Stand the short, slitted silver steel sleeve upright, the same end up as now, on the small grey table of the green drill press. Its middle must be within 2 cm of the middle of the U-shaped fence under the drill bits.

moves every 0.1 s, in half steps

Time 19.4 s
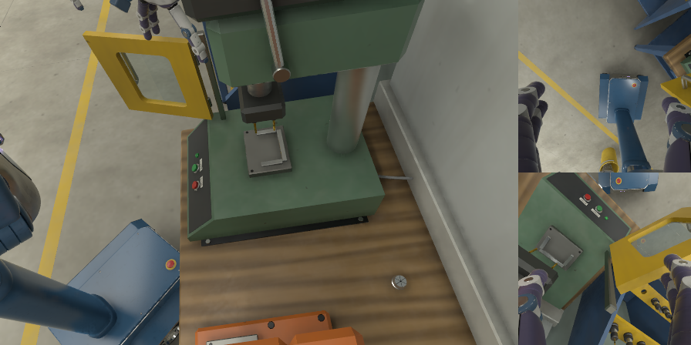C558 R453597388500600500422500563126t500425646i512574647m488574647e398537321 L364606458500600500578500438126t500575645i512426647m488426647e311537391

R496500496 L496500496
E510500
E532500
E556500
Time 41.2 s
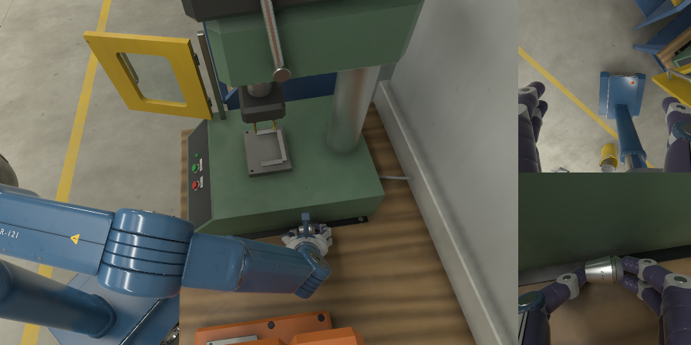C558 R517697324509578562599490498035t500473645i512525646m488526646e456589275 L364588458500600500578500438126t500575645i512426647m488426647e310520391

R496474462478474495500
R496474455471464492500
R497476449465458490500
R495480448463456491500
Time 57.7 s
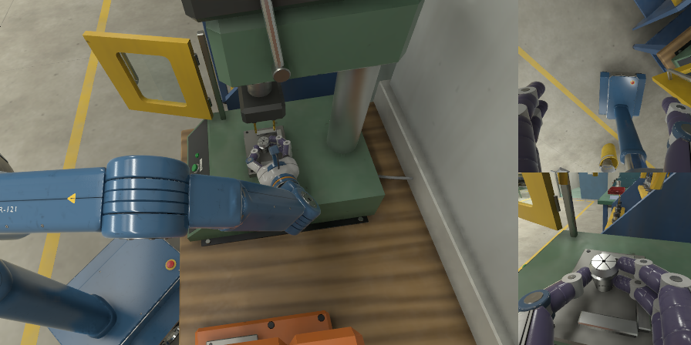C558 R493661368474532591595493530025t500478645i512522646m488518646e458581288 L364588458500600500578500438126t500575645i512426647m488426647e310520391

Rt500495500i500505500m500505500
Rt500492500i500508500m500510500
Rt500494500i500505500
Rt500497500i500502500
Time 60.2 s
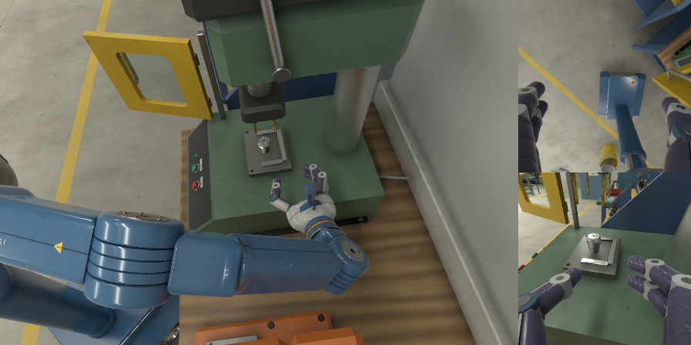C558 R508651338473532591595493530051t500465645i512533646m488534646e455585273 L364588458500600500578500438126t500575645i512426647m488426647e310520391

done
